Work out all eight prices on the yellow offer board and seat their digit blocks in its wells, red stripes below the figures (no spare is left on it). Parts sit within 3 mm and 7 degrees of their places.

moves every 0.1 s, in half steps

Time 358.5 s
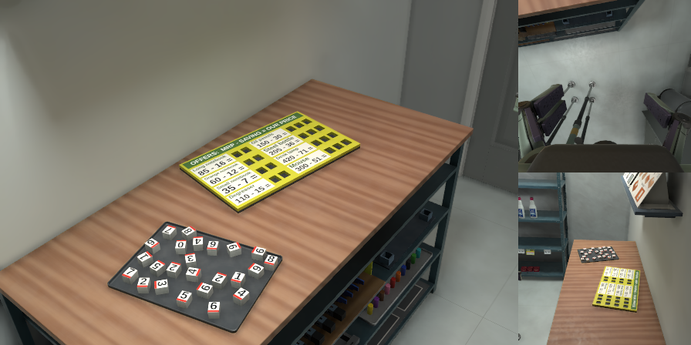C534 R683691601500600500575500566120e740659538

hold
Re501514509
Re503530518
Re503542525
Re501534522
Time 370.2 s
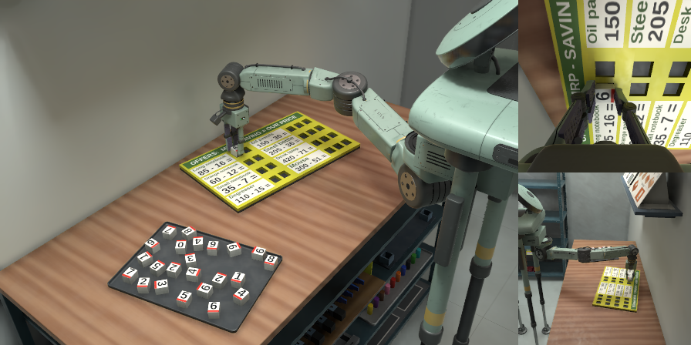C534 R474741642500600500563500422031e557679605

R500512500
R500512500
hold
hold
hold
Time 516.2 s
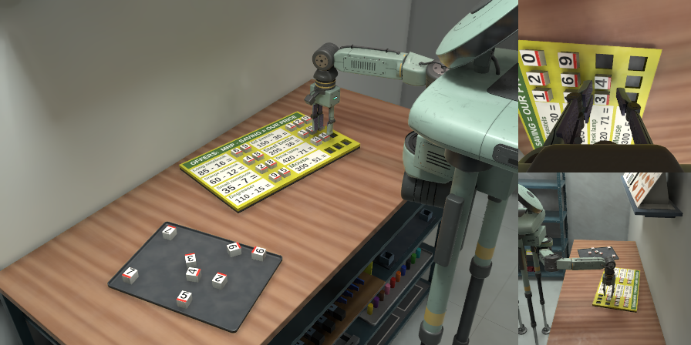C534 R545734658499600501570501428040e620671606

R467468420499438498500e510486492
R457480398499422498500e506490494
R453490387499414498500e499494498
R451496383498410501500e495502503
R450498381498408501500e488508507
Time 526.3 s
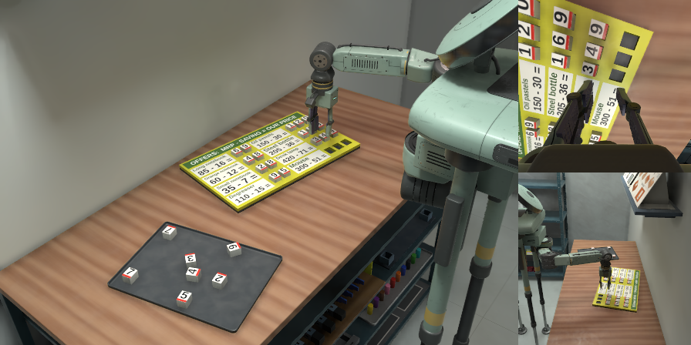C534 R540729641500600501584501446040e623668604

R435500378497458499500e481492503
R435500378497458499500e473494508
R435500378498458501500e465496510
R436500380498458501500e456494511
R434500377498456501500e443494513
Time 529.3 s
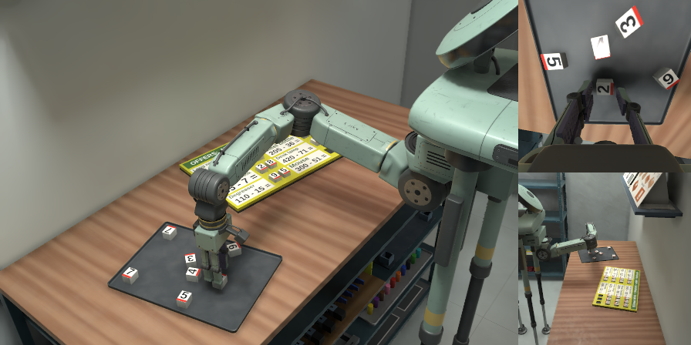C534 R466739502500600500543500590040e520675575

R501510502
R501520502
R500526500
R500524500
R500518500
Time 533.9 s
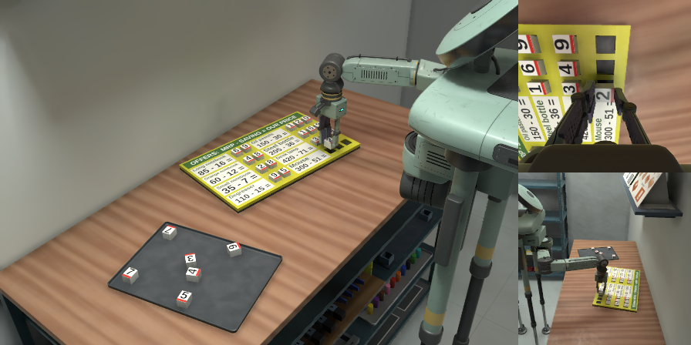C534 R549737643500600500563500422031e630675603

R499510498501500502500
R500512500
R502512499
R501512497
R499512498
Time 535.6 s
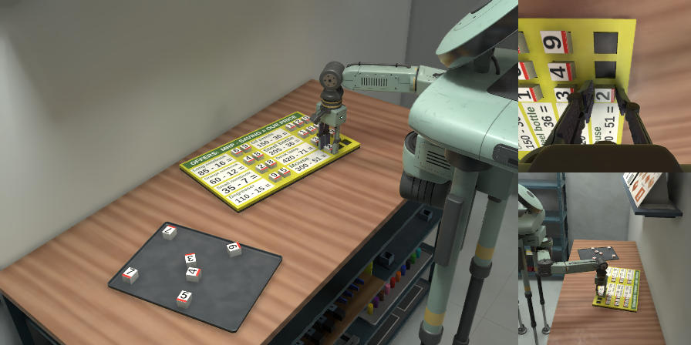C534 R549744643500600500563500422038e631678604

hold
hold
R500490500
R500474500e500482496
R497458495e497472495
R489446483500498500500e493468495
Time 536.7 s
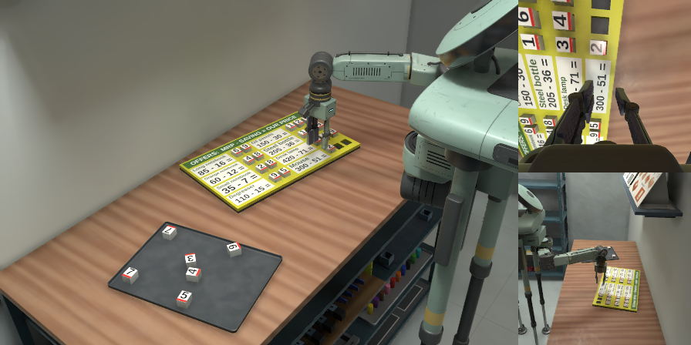C534 R536729626499600501569501428037e624668604

R420498393497486499500e438484516
R422500397498486501500e435486515
R423500394500486500500e428488515
R422500392500486500500e415488513
R421500395498486501500e409490509
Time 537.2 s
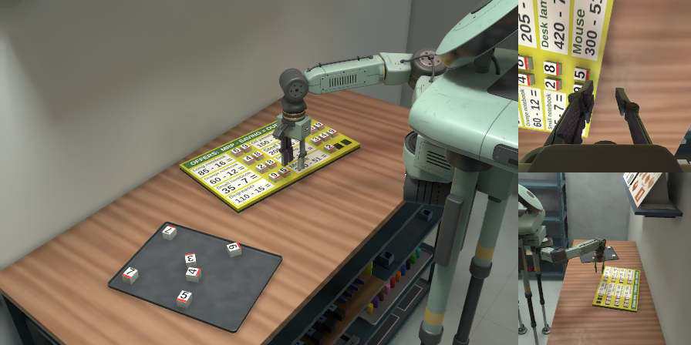C534 R516729597500600501578500437037e605664607

R422500397498486501500e402514513
R423500394498484501500e395526513
R423500394498484501500
R424500396500486500500
R420500393500486500500
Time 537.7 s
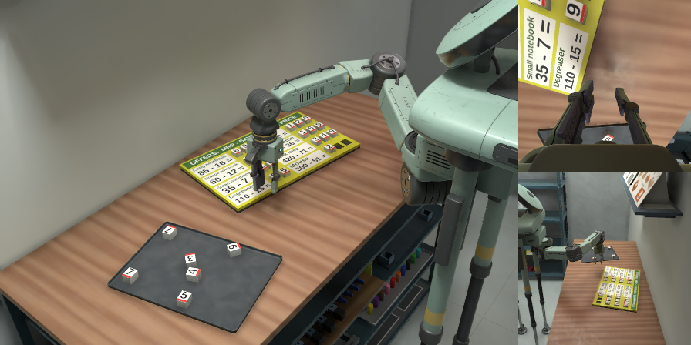C534 R495729569500600500586500448037e577666608

R421500395499486503500e388494466
R422500397499486503500e393494459
R423500394498486501500e390498449
R423500394500486500500e393502443
R421500395501486502500e394504433
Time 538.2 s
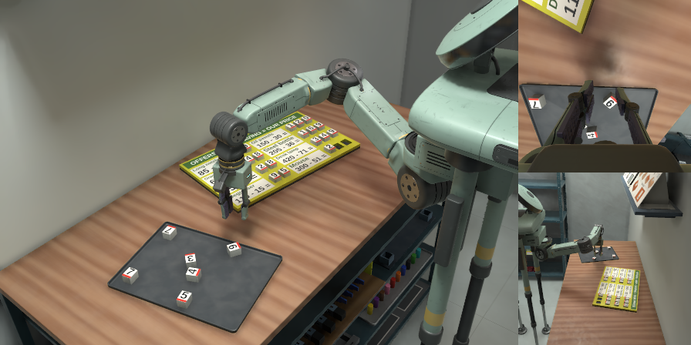C534 R475729542501600500592499460037e546666596

R420502393499486503500e399506426
R421508395499486503500e405512420
R425516402498486501500e414520419
R433528412500486500500e425528423
R447538429499490503500e443528438
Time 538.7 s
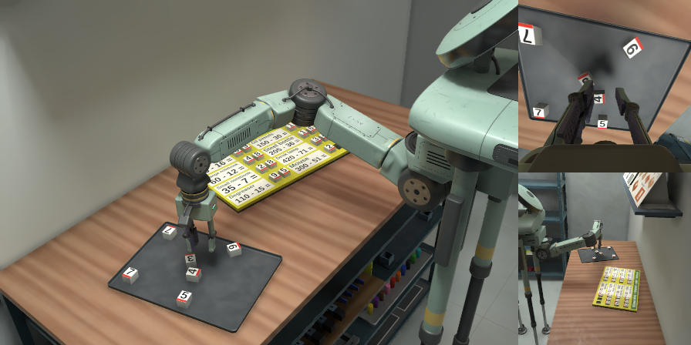C534 R455732514501600500596499472037e522670574

R467546457499494503500
R481538478
R492522493
hold
hold
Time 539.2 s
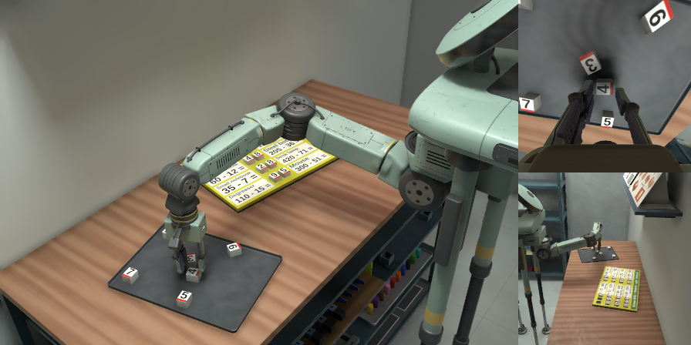C534 R450739508500600500597500475037e516675569

hold
R499510503
R501520502
R501524502
R500522500
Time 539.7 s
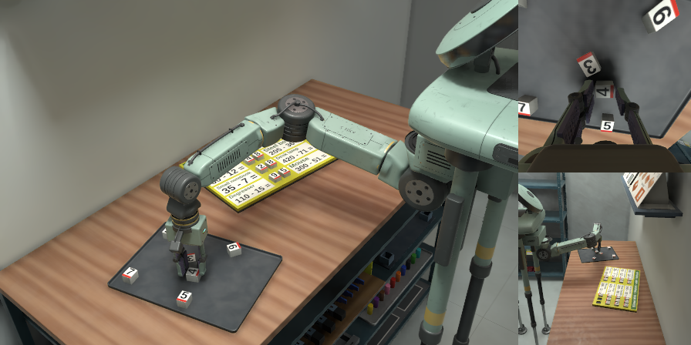C534 R450742508500600500597500475037e516676570

R500516500
R500510500500498500488
hold
R500502500
hold
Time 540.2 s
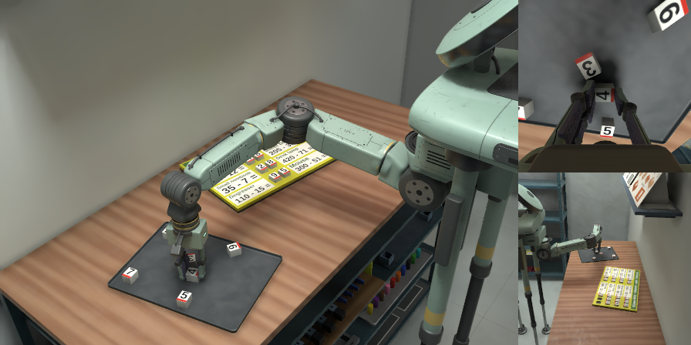C534 R450745508500600500597500475031e516678570

hold
R500500500500500500493
R500498500500500500504
R500482500
R501460502e506476499
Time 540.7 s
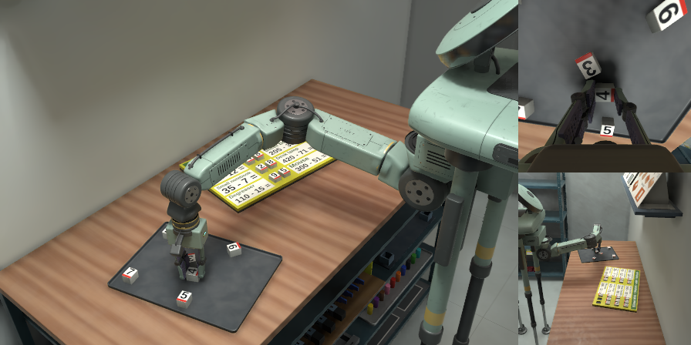C534 R450745508500600500597500475031e516677570

R509440511500502500500e515462506
R519432526500504500500
R537442550500508500500
R555458575500510500500
R570474594500512500500e579474580
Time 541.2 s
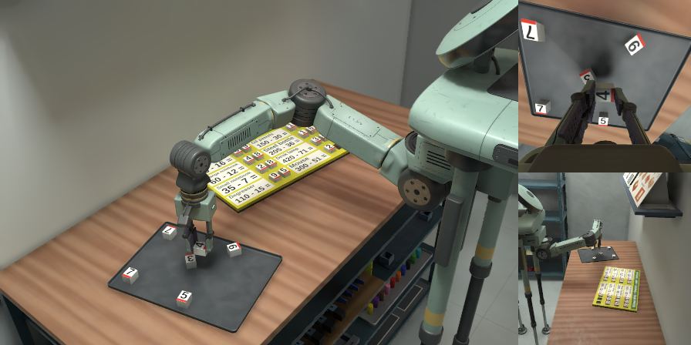C534 R457729518499600500596501471031e525669578

R582484608501514497500e595476585
R584492611501514497500e602486581
R584498611501514497500e608494575
R584500611499514498500e613496568
R585502613499514498500e618502560
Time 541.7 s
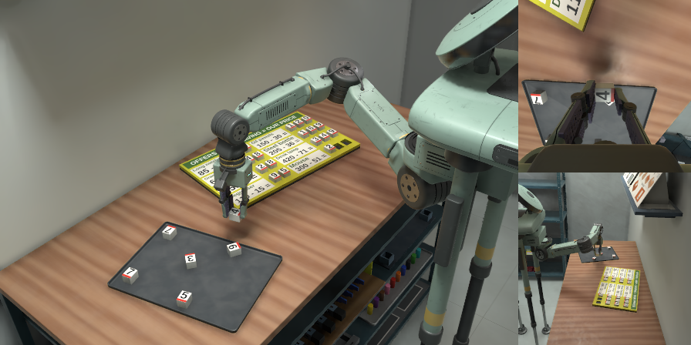C534 R479727546499600500591501459031e553665599

R586502615499514498500e622504551
R585502613501514497500e623506540
R582500610501516497500e621506529
R583502612501516497500e620506518
R585502613502514499500
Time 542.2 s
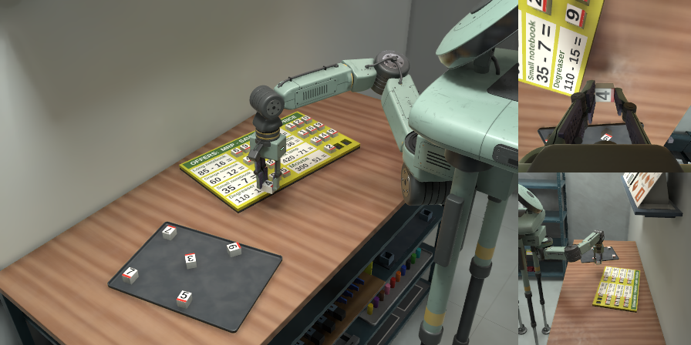C534 R499727573499600500585500448031e586666609

R583500609500514500500
R583500609499514498500e607512495
R582500610501514497500
R583500612502514499500
R582500610502514499500
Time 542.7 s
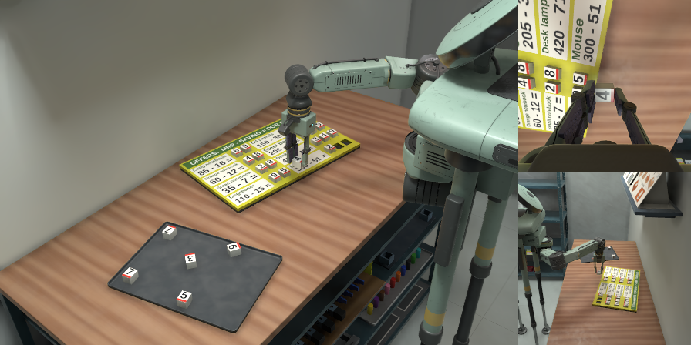C534 R523727605499600500577500436031e614671608

R585500613502516499500e575510479
R582502610502514499500e562506479
R583506612502514499500e554512482
R583512609500514500500e544518485
R575522598502514499500e533520489
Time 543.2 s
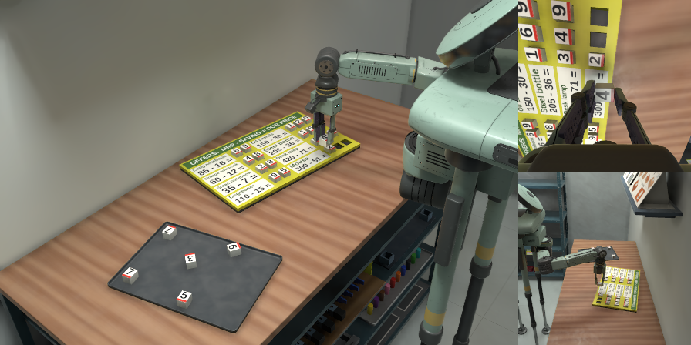C534 R546728635499600499568500427031e630675603

R563532584502512499500e522522495
R546542562502508499500e513524499
R526544538502504499500e507520501
R511530517502502499500
hold
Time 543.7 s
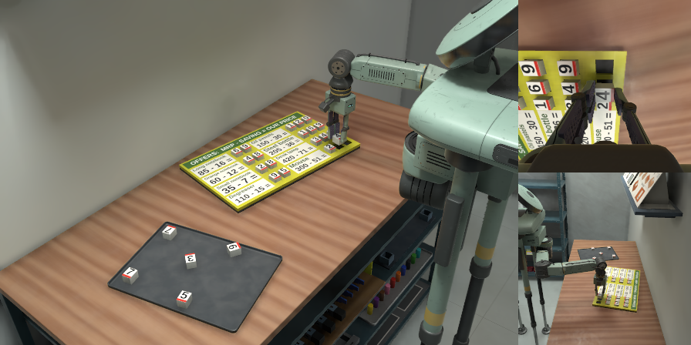C534 R557737649500600500563500422031e634680602

hold
hold
R498502501
R498506501
R500510500
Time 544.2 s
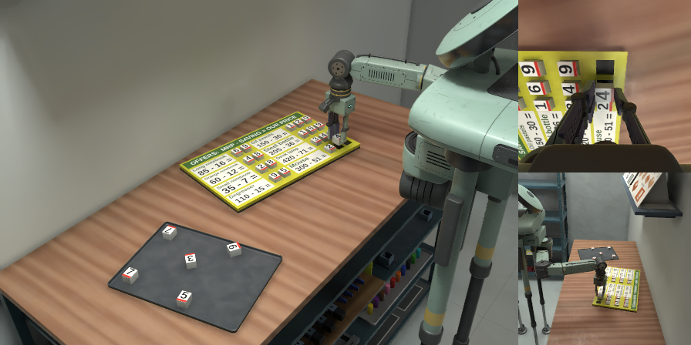C534 R556738649500600500563500422031e634680602

R500510500
R500512500
R500512500
R500512500
R500512500
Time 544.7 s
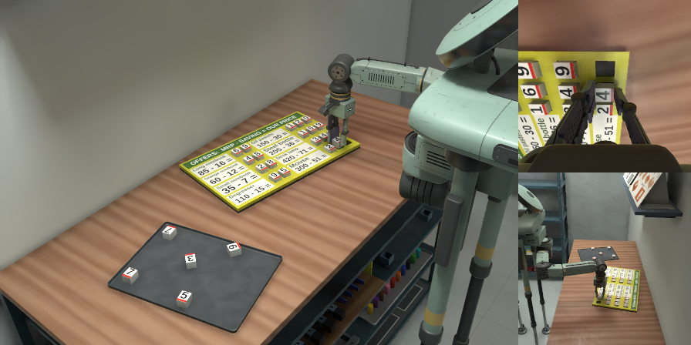C534 R556741649500600500563500422031e634682603

R500512500
R500512500
R500510500
R500506500
hold
hold
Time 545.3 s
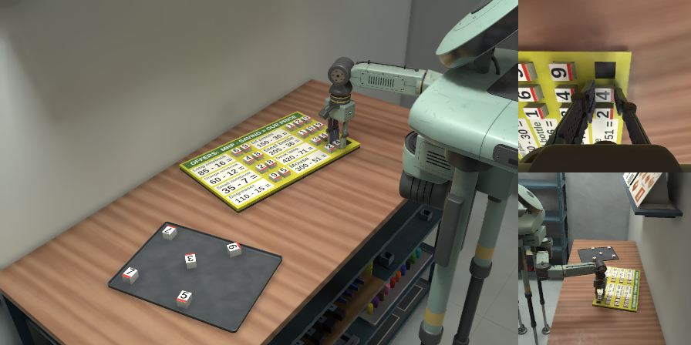C534 R556743649500600500563500422031e634684603

R500502500498500501510
R500502500498500501509
hold
hold
R500492500
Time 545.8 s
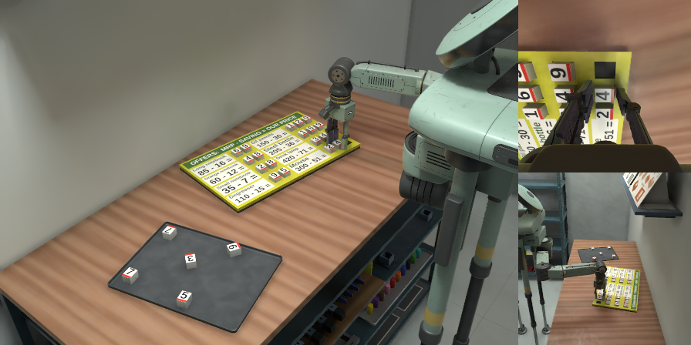C534 R556744649500600499563500422040e634684603

R500476500
R496458493502498499500
R488446482502494499500e495466496
R472446463500488500500e492466498
R456456437500480500500e485472502
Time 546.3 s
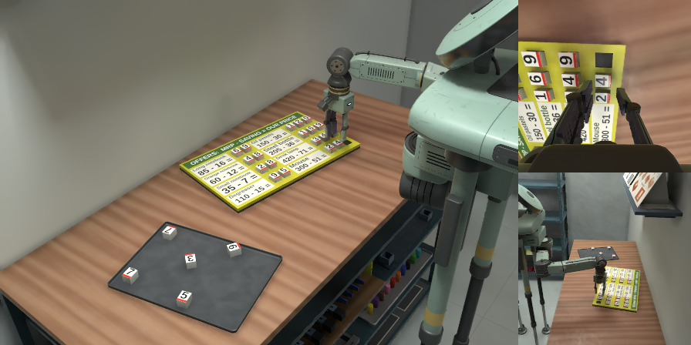C534 R554733645500600500566500425040e633678602

R441472414500474500500e482482505
R429484397500470500500e472488511
R423490390498466501500e460488515
R423496390498466501500
R422500388498466501500
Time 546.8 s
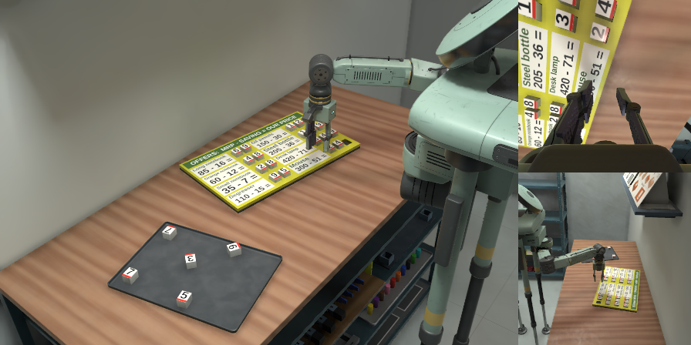C534 R536728619499600500584501446040e625674605

R421500386500466500500e430494523
R422500388499466498500e420488521
R424500387497466499500e409488518
R422500388498466501500e403492515
R423500390498466501500e396494510
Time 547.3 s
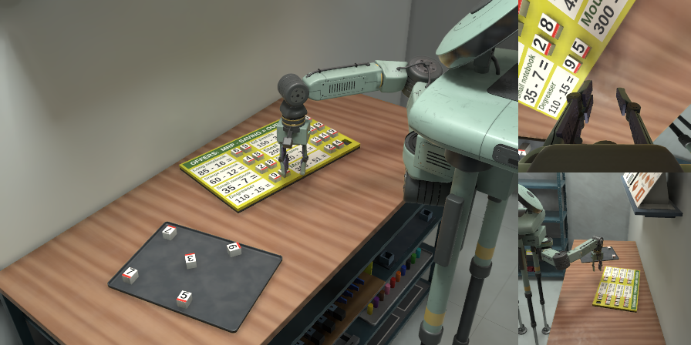C534 R515729589500600500597500475040e603671610

R422500388498466501500e387494503
R421500386498464501500e381494495
R421500386498464501500e375494485
R422500388498466501500e375496476
R421504386501466502500e374500467
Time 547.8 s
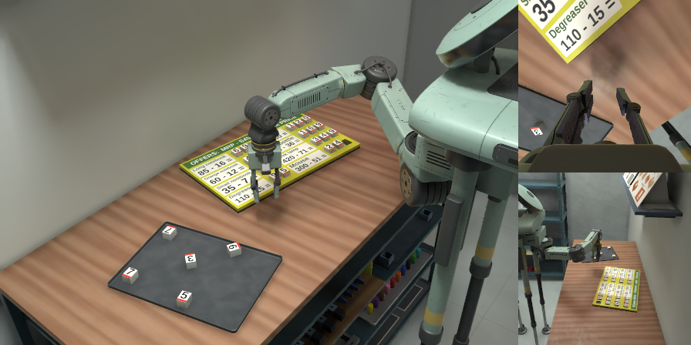C534 R495728559501600500600499506040e571669608

R421508386501464502500e376504457
R428516396498468501500e389508452
R433528404498470501500
R449538428499478503500
R466546450499484503500
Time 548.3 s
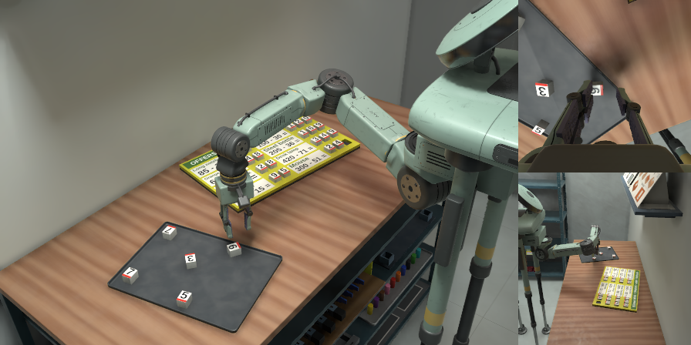C534 R477734533501600500594499534040e542673595

R482538476
R493518492
R498504501500500500500
hold
hold
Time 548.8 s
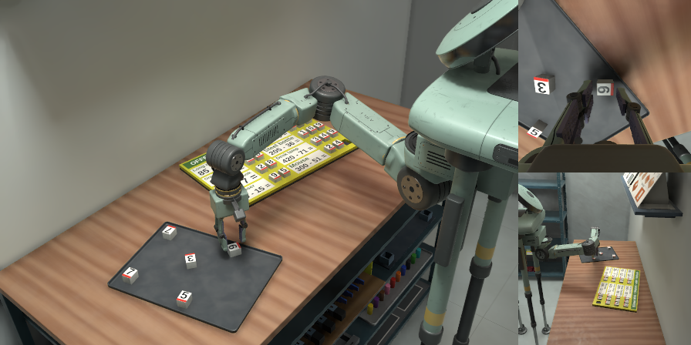C534 R474739530500600500593500537040e538676594

R500510500
R502520499
R502526499
R500522500e501504502
R498516501
